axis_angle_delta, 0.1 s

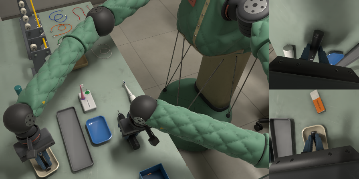R 968 317 19, -5 29 -96, 99 16 0, 11. L 662 348 20, 10 -24 -96, 99 -5 12, 28. Camera 884 807 869, -30 -58 -76, -89 46 0

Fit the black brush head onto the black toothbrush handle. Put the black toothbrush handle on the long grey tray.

right position: 0.0 0.0 0.0; rotation: 0.53 -0.83 -0.18 0.1; gripper: 0.0
left position: 0.0 0.0 0.0; gripper: 0.0
